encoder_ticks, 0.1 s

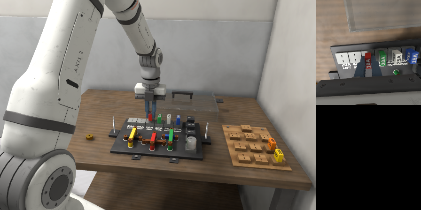R joints -7 30 106 0 44 -15, 572 61 52, 0 0 -100, 36 -93 0, 13. Torso joints 469. Base. Camera -94 -317 458, 80 42 -43, 47 -88 1
1971,2388,3256,2049,2550,1882,13,469,0,0,2048

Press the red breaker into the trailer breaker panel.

1971,2394,3261,2049,2539,1882,0,469,0,0,2048
